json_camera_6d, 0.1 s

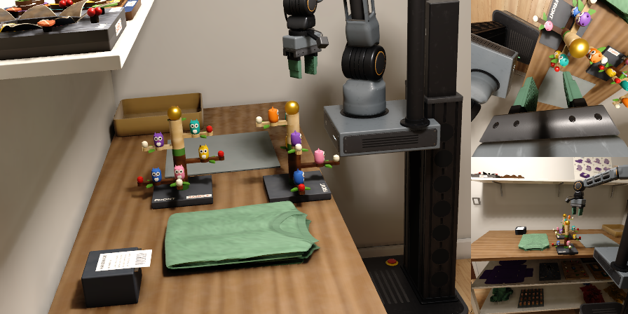R 187 -235 1888, 8 94 34, -78 27 -56, 46. Base. Camera 1594, -8 -94 -34
{"arm": {"position": [0.187, -0.235, 1.888], "rotation": [0.616, 0.225, -0.755, -0.784, 0.268, -0.560], "gripper": 0.046}, "base": [0.000, 0.000, 0.000]}

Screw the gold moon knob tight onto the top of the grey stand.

{"done": true}
